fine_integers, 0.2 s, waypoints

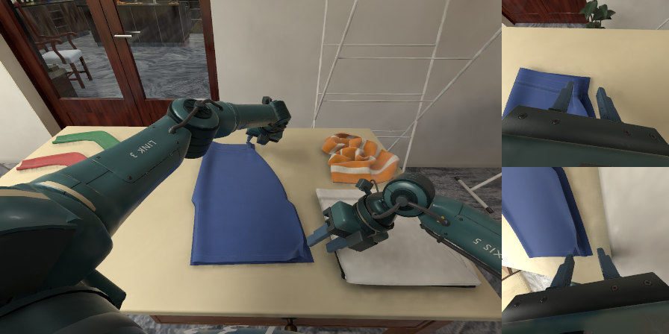R 413 30 204, -13 45 -88, 42 -78 -46, 44. L 714 351 204, 38 50 -77, 46 -83 -31, 43. Base. Head 29 40. Camera 104 40 650, 67 37 -64, 48 -88 0
41316,3017,20368,-25790,-6152,304,4356,71437,35122,20365,-25502,-5188,-6981,4341,0,0,0,5003,7001

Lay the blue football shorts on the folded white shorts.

41568,2752,22161,-26312,-6328,104,4580,70585,35058,22066,-26089,-5547,-7071,4555,4,-11,0,4999,7002
